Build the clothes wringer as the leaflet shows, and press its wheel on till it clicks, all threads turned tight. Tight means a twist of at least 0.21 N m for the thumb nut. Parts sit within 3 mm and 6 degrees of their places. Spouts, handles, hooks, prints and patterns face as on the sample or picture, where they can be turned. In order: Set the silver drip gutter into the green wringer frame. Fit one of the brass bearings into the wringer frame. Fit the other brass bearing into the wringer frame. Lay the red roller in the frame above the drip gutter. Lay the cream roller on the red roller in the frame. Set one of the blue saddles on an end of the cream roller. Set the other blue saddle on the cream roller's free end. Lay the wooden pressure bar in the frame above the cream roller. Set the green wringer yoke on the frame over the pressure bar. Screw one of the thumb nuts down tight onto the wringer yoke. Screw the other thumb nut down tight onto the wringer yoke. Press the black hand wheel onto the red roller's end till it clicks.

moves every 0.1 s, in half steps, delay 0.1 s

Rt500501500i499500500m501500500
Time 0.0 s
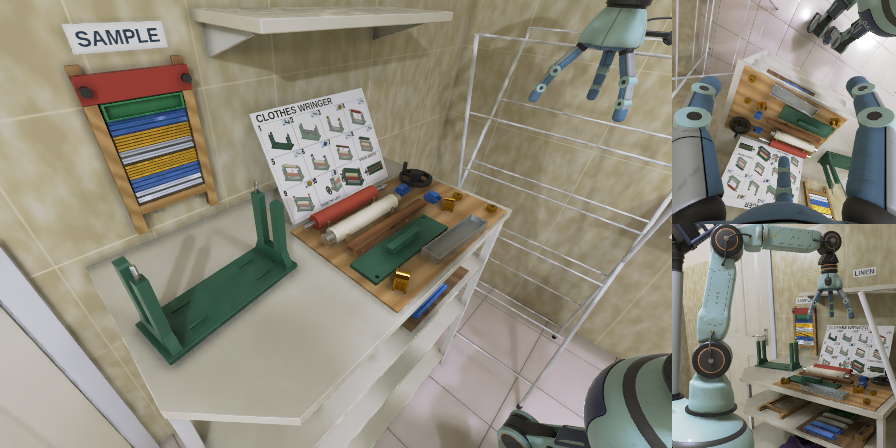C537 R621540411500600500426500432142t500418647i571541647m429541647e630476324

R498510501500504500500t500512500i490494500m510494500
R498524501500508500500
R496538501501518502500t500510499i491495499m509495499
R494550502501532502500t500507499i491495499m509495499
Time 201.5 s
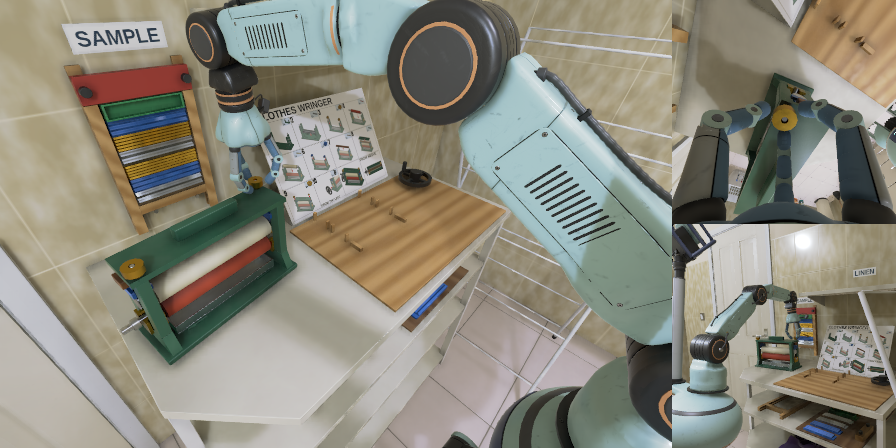C537 R461579393505599510570503429036t500474647i523513647m477513647e529513337

R500500500501506502500t500505500i494497500m505497500
R500500500500506500500t500505500i497498500m505497500
R500500500500512500500t500501500i499499499m505497500
R500500500501548504500t500505497i493496496m505497497
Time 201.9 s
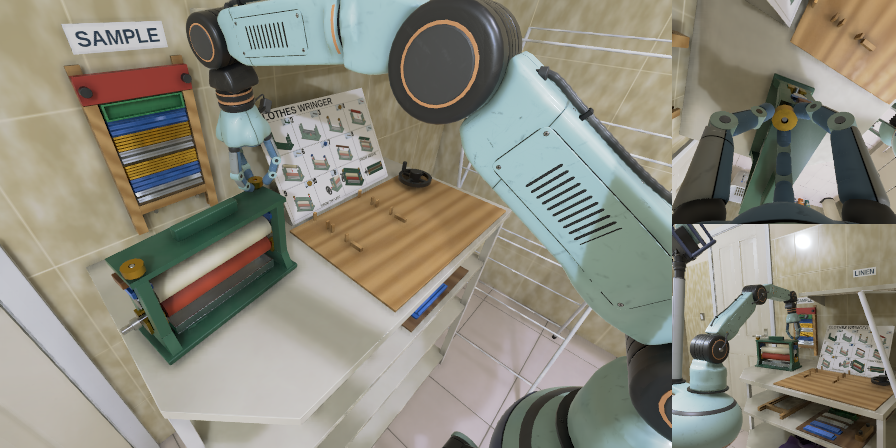C537 R461579394505599510567504426026t500479647i519511648m482510647e529513336

R500502500505588509500t500508496i487494494m509495495
R500502500506608511500t500509496i486494494m509494495
R500500500506610511500t500510496i486494494m510493495
R500500500506612511500t500511496i485493494m511493494
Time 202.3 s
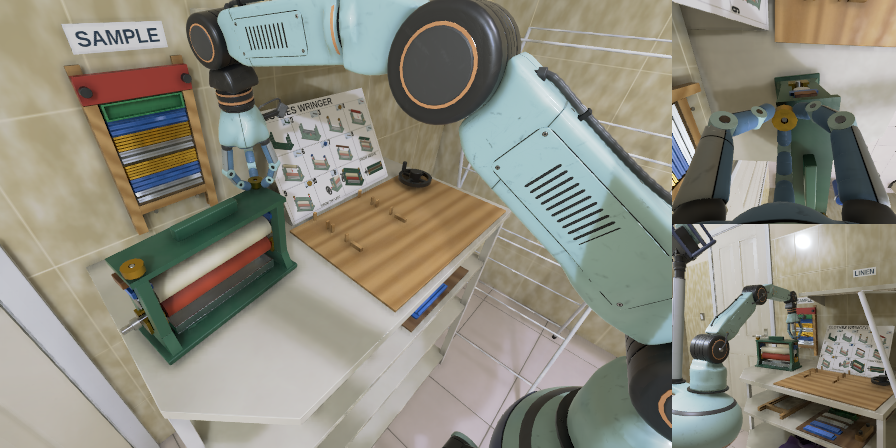C537 R461579394505599510518509402024t500479647i518509647m484510647e529513336

R500500500506612511500t500512495i484493493m513492493
R499500498506610511500
R499500498506610511500i485493493
R499500498506610511500
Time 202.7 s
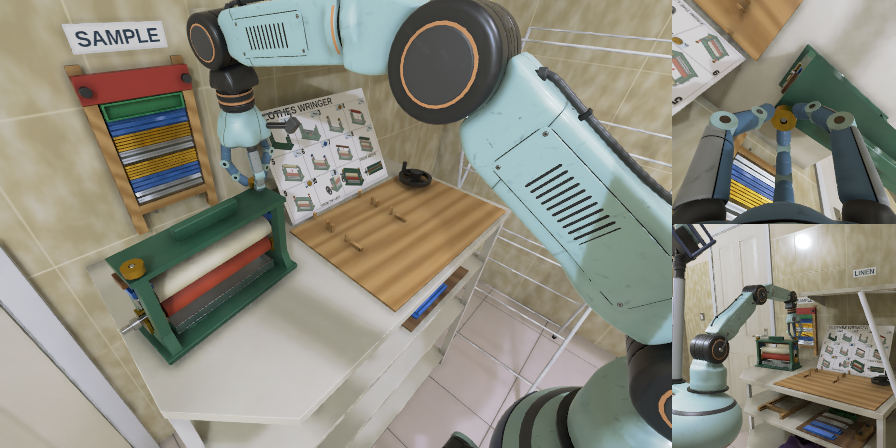C537 R462579394505599510439511421023t500479647i517509646m483509647e529513336

R497500500506612511500
R498500501506612511500
R498500501506610511500i487494494
R500500500506608511500
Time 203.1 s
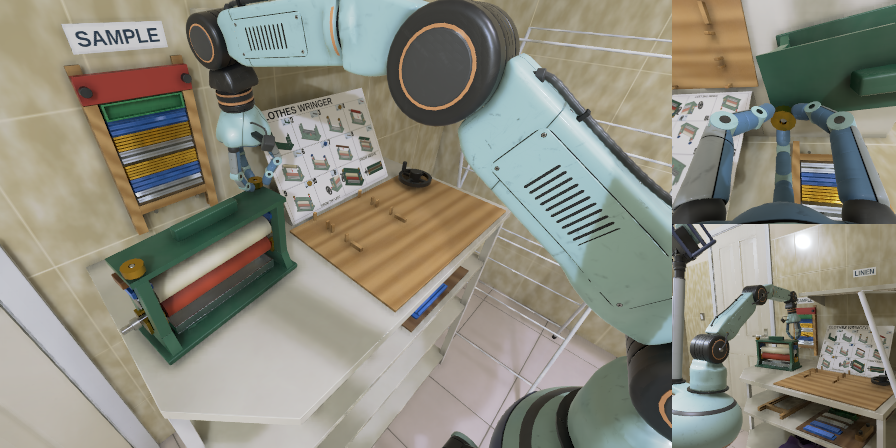C537 R462579394505599509400506493023t500479647i517509646m483509647e529513337

R499500498507612512500
R497500500507612512500m515492492
R498500501506610511500
R498500501506610511500
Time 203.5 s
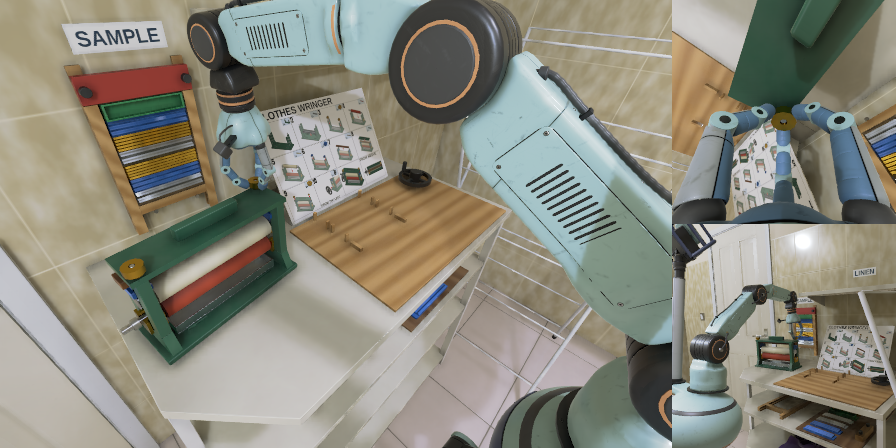C537 R462579393505599510427497569023t500480647i516509646m482509647e529513336

R498500501506612511500
R498500501506610511500i487494495m516491491
R498500501508610509500
R500500500508610509500
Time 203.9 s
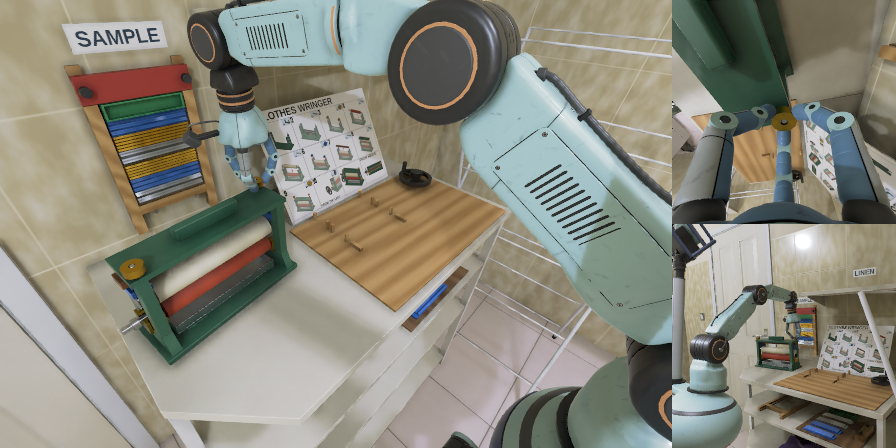C537 R461579393505599509502491600023t500481646i517509646m483510647e529513337

R500500500506610511500
R500500500506610511500
R500500500506610511500i485493493m515489491
R500500500508610509500
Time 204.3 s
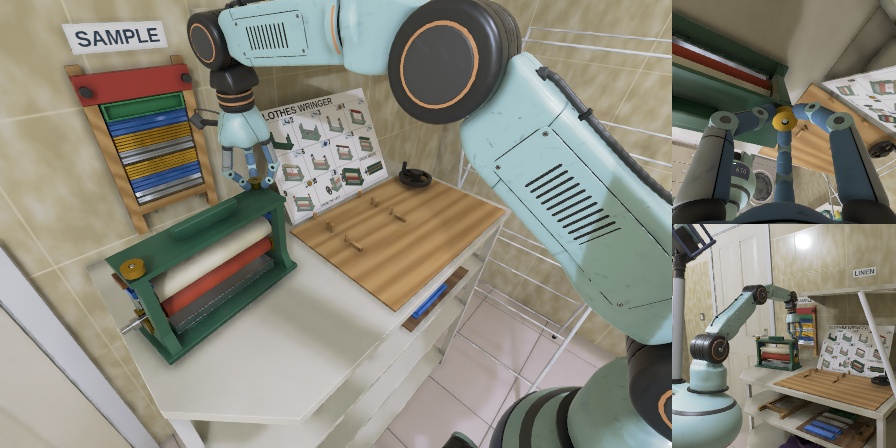C537 R461579393505599509576490565023t500481646i517510647m483511647e529513337

R500500500508610509500
R500500500506610511500
R500500500505602509500
R500500500502564506500
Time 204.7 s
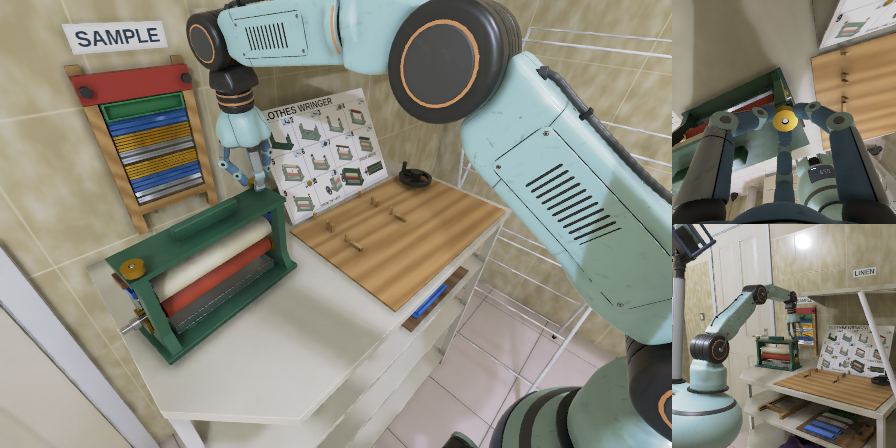C537 R461579394505599510599496488023t500481646i518510648m484510647e529512336

R500500500501524502500
Rt500509497i486496494m511490493
Rt500507497i488497495m509491494
Rt500506498i491498496m507493496
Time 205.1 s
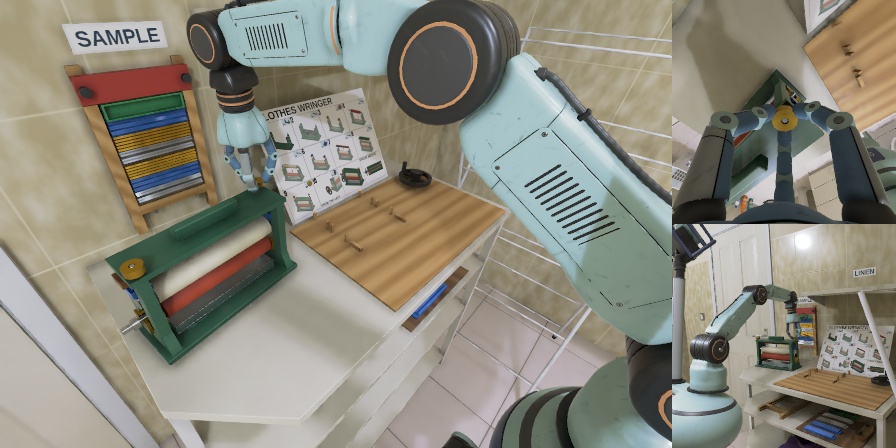C537 R461579394505599510592499460023t500480647i518509648m484510646e529513337

R500500500500498500500t500502499i497499499m503498499
R499500498500496500500t500499500i501500500m500501500
R500500500500494500500t500497500i503501500m498502500
R500500500499488498500t500495500i504502500m496503500
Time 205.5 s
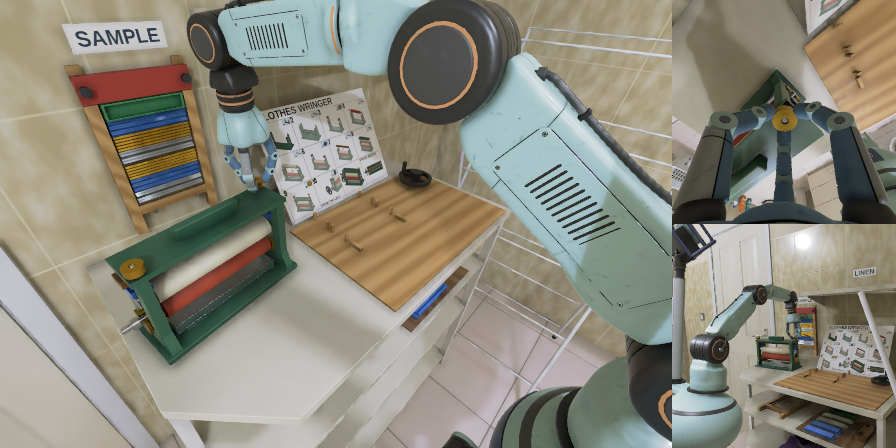C537 R461579394505599510592499461026t500479647i519511648m482510647e529513337

R500500500498454494500t500493500i506503499m494504500
R500500500497418493500t500496500i504502499m495502500
R500500500495400491500i502501499m497501500
R500500500495396491500m499500500
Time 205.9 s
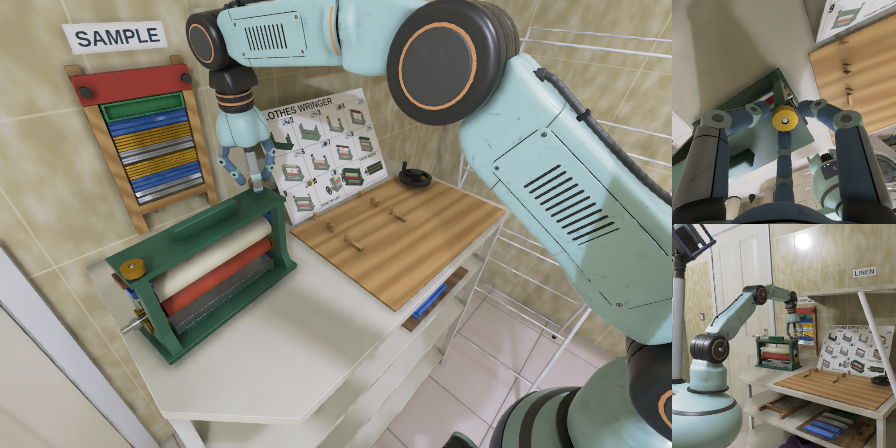C537 R461579393505599510600495494038t500473647i524513647m477514647e529513336

R500500500495396491500i499500500
R500500500495398491500
R500500500494398489500
R500500500494398489500
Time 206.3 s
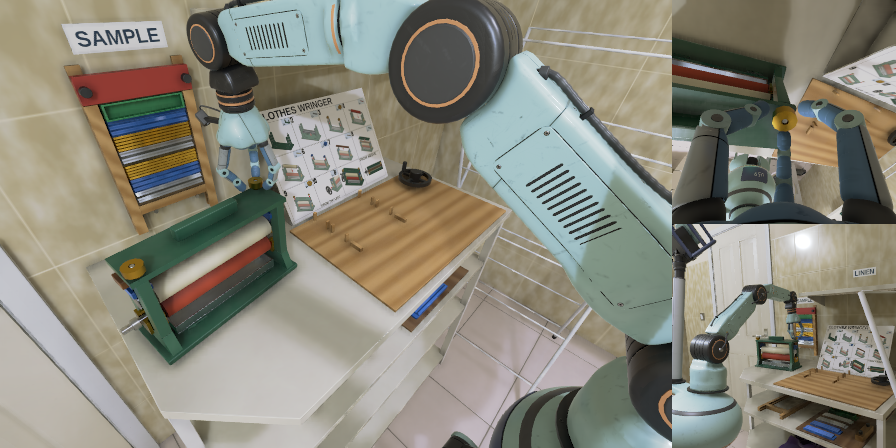C537 R461579394505599510574490566038t500473647i524513647m476514647e529512336

R500500500495396491500
R500500500495398491500
R500500500494396489500
R500500500494396489500
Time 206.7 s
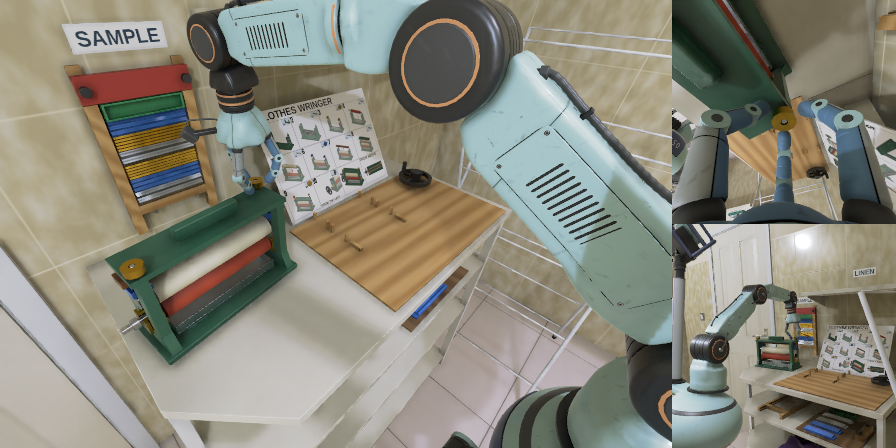C537 R461579393505599510506490599038t500473647i523513647m476514647e529512336

R500500500495398491500
R500500500495398491500
R500500500494396489500
R500500500494396489500
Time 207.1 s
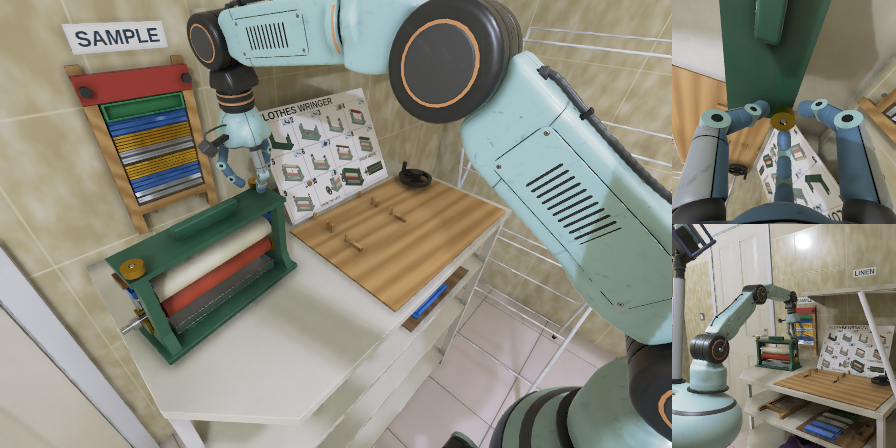C537 R461579393505599510434496575038t500473647i523513647m476514647e529512336

R500500500495396491500
R500500500495398491500
R500500500494398489500
R500502500494396489500
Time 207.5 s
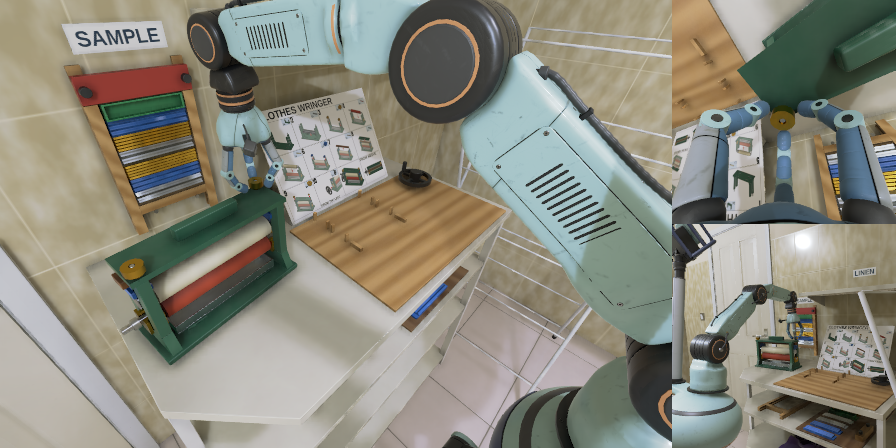C537 R461579393505599510400504507038t500473647i523513647m476514647e529512336

R500502500495396491500
R500500500495398491500
R500498500495398491500
R500500500495396491500
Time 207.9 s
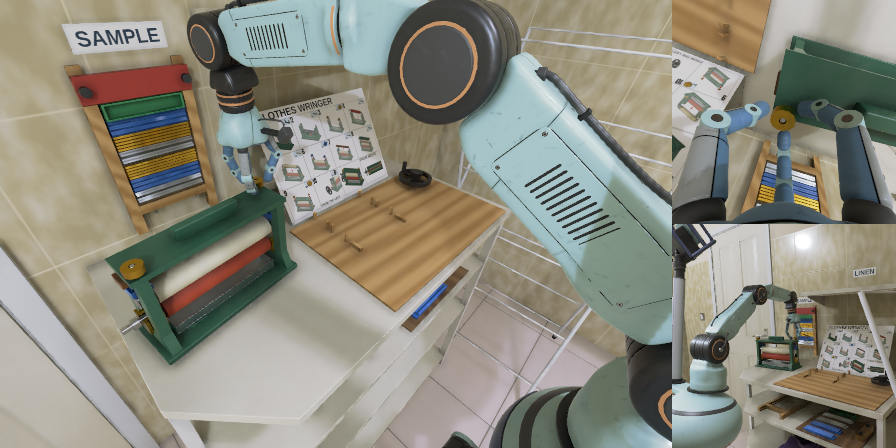C537 R461579393505599509424510435038t500473647i523513647m476514647e529513337

R500500500495396491500
R500500500497396490500
R500500500497398490500
R500500500494398489500
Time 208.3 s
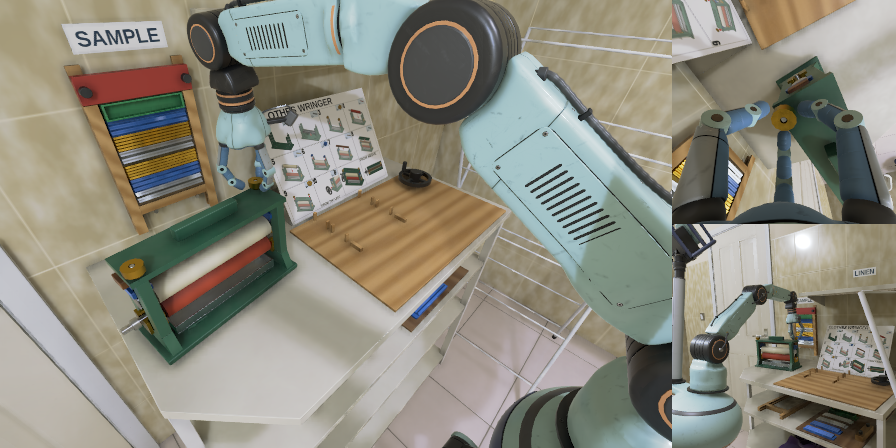C537 R461579394505599510493510401038t500473647i523513647m476514647e529513336

R500500500494396489500
R500500500495404491500
R500500500498440494500
R500500500499478498500
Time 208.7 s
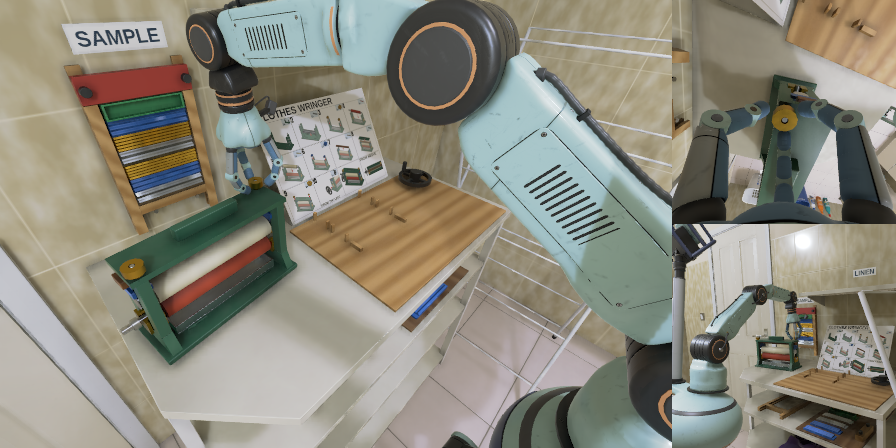C537 R461579393505599510563504423038t500473647i523513647m476514647e529513337

hold
hold
R500500500500504500500t500506500i495498500m504497500
hold
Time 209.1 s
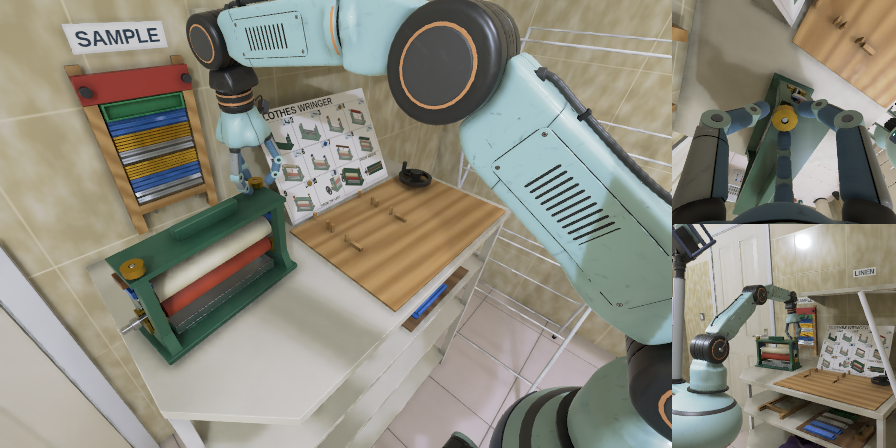C537 R461579394505599510571503429038t500473647i523513647m476514647e529513337

R500500500500504500500t500506500i495497500m505497500
R500500500501506502500t500506500i495497500m505498500
R500500500501506502500t500506500i499499500m505498500
R500500500501512502500t500502499i498498499m501499499
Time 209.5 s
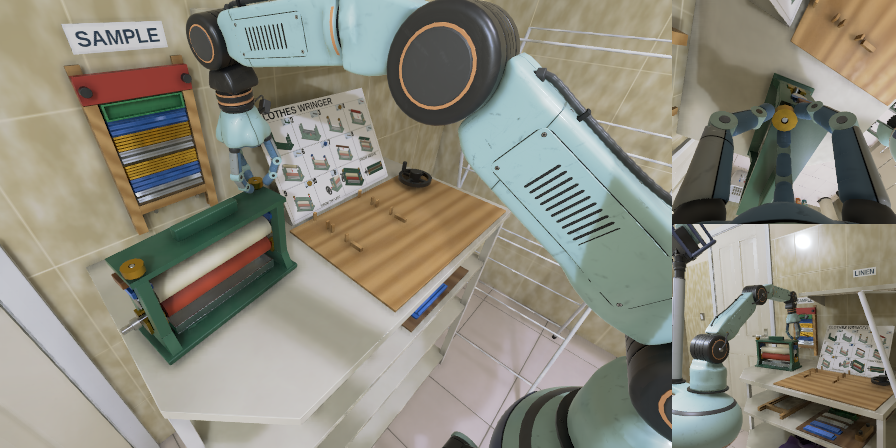C537 R461579394505599510568504427026t500480647i519511647m481511647e529513336

R500502500503550503500t500505497i492495496m506496497
R500500500503588507500t500508496i487493494m510493495
R500500500506606511500t500509496m510493495
R500500500506612511500t500510496i486494494m511493495
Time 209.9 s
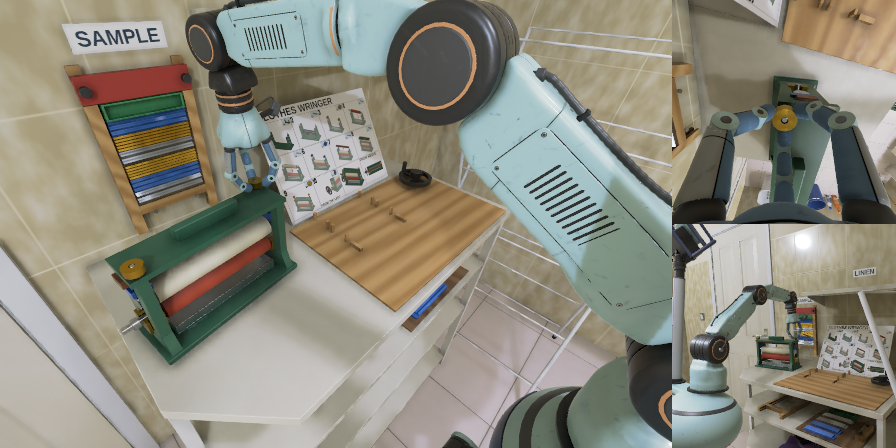C537 R461579394505599510538507408024t500480647i519510647m483510646e529513337

R500500500506612511500t500511495i485493493m512493494
R500500500506612511500t500512494m513492493
R500500500506610511500
R500500500506610511500t500512495
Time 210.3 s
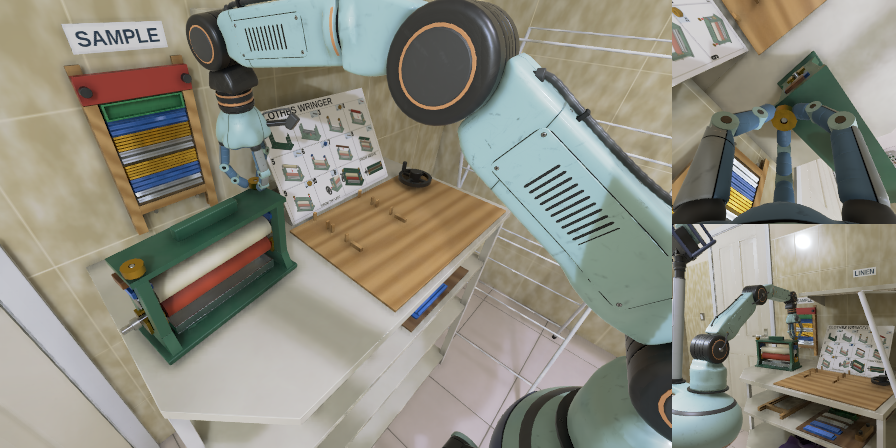C537 R461580394505599510457511411023t500481647i518509646m483510646e529513337

R499498498506610511500
R499498498506612511500
R499500498506612511500
R499500498507610512500
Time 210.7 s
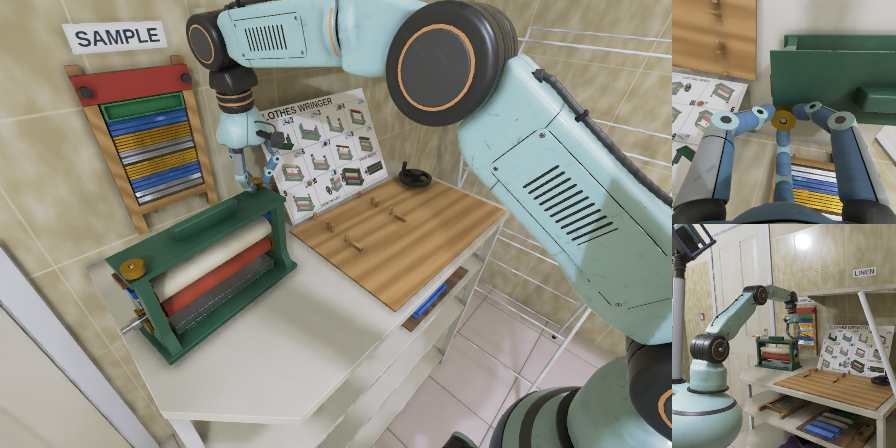C537 R461580394506599509404508472023t500480647i517509646m482509647e529513337

R499500498507610512500i488494495
R499500498506610511500
R499500498506612511500
R497500500506610511500
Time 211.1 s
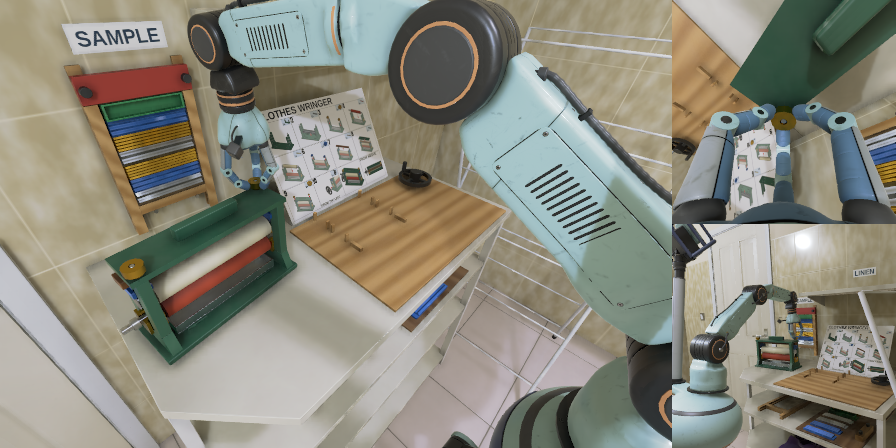C537 R462580394505599509415499552023t500481647i516510646m482509647e529513337

R497500500506612511500
R497500500506610511500
R497500500508612509500i489491494m515492491
R498500501508612509500
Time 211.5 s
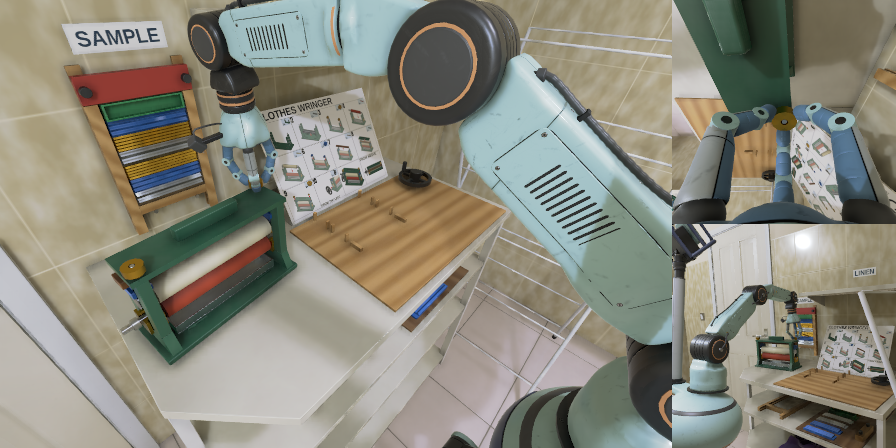C537 R462580393505599509481492598023t500482646i516511646m481510647e529513337

R498500501509610511500
R498500501507608512500
R498500501506610511500
R498500501506612511500
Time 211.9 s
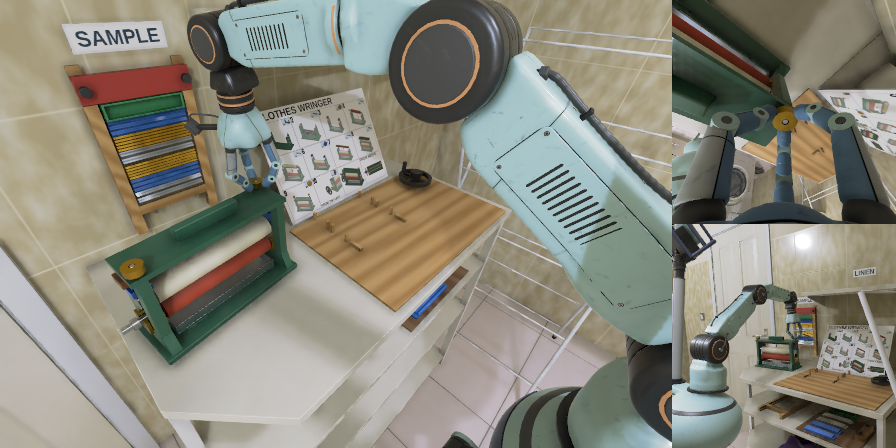C537 R462580393505599510560490579023t500482646i517511647m482510647e529512336

R498500501508612509500i487491493
R498500501508610509500
R498500501506612511500
R501500502505602509500
